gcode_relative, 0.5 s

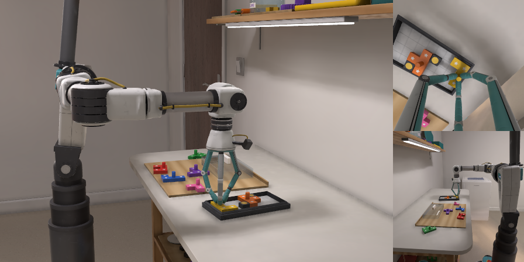R 467 -479 42, -2 -1 -100, -95 -31 2, 7, tips 0 -10 199, 9 6 198, -8 5 199. Camera 202 -1790 506, 15 97 -19, 99 -15 -1

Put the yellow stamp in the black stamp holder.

G91 G1 X-1.1 Y-1.3 Z-4.9 A0.0 B0.1 C-0.3 S8.4
M100 (thumb) 0.0 -13.0 4.0
M100 (index) 18.9 10.6 8.4
M100 (middle) -17.6 9.0 7.0
